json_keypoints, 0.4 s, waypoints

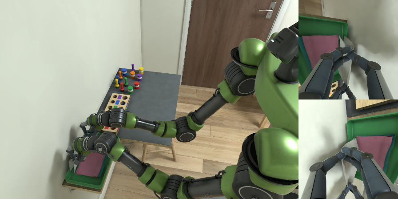R 764 -72 130, 50 0 -86, -86 0 -50, 0, tips 0 -17 143, 12 -6 144, -12 -5 144. L 769 73 134, 50 0 -87, 87 1 50, 0, tips 0 8 144, 12 -3 147, -12 -1 147. Base. Camera 316 559 1045, 14 -71 -69, -98 -20 0
{"right": {"points": [703.2, -72.6, 234.1, 772.2, -72.1, 135.4, 754.9, -72.2, 125.3], "thumb": [0.0, -16.6, 142.5], "index": [11.5, -5.8, 143.5], "middle": [-11.5, -5.0, 144.0]}, "left": {"points": [709.4, 73.0, 237.7, 777.9, 73.6, 138.7, 760.6, 73.4, 128.7], "thumb": [0.0, 7.8, 144.3], "index": [11.5, -2.9, 147.0], "middle": [-11.5, -0.8, 146.6]}, "base": [0.0, 0.0, 0.000]}

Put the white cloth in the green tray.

{"right": {"points": [655.1, -72.4, 190.2, 717.4, -72.3, 87.2, 699.5, -72.4, 78.3], "thumb": [0.0, 5.0, 131.7], "index": [11.5, -21.5, 132.9], "middle": [-11.5, -22.0, 133.0]}, "left": {"points": [661.1, 72.6, 194.1, 723.5, 72.6, 91.1, 705.5, 72.5, 82.1], "thumb": [0.0, -19.0, 127.5], "index": [11.5, 21.0, 133.1], "middle": [-11.5, 22.4, 132.9]}, "base": [-0.1, -0.3, 0.000]}
